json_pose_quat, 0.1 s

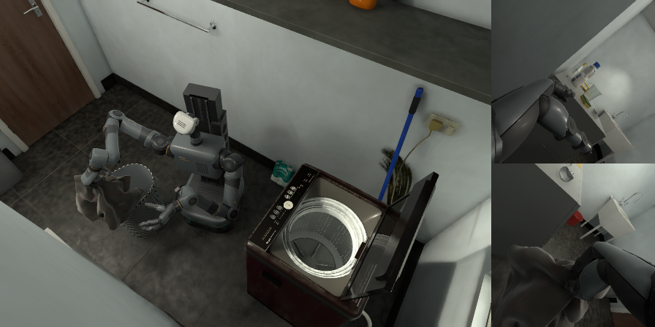R 442 -416 848, -12 -6 -99, 79 -61 -6, 1, tips 16 32 123, 24 49 124, 6 50 125, -13 49 121. L 545 -53 924, 26 -97 -1, -97 -26 0, 93, tips 17 8 123, 29 -101 125, 6 -102 125, -17 -101 121. Base. Camera 980 588 2237, -53 -17 -83, -29 96 -1
{"right": {"position": [0.442, -0.416, 0.848], "rotation": [0.001, 0.894, 0.444, -0.068], "gripper": 0.001, "thumb": [0.016, 0.032, 0.123], "index": [0.024, 0.049, 0.124], "middle": [0.006, 0.050, 0.125], "ring": [-0.013, 0.049, 0.121]}, "left": {"position": [0.545, -0.053, 0.924], "rotation": [0.429, 0.564, -0.431, 0.559], "gripper": 0.093, "thumb": [0.017, 0.008, 0.123], "index": [0.029, -0.101, 0.125], "middle": [0.006, -0.102, 0.125], "ring": [-0.017, -0.101, 0.121]}, "base": [0.000, 0.000, 0.000]}

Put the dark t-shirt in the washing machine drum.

{"right": {"position": [0.459, -0.395, 0.873], "rotation": [0.016, 0.862, 0.505, -0.034], "gripper": 0.000, "thumb": [0.023, 0.074, 0.101], "index": [0.021, 0.023, 0.109], "middle": [0.006, 0.035, 0.117], "ring": [-0.012, 0.043, 0.118]}, "left": {"position": [0.544, -0.052, 0.924], "thumb": [0.017, 0.008, 0.124], "index": [0.028, -0.101, 0.125], "middle": [0.006, -0.101, 0.125], "ring": [-0.017, -0.102, 0.121]}}
